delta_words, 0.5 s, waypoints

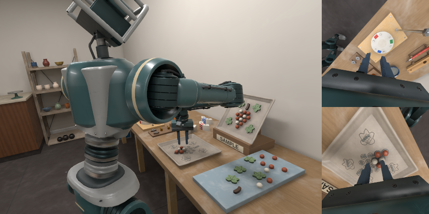R 81 463 924, -1 100 1, -100 -1 4, 29. L -160 306 1369, 1 100 0, 53 -1 85, 30. Base. Camera 528, -2 27 96, 100 8 0

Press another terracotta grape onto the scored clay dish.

R right 77 up 23 near 151 tipnear 1 cw 18 L right 0 B500500500
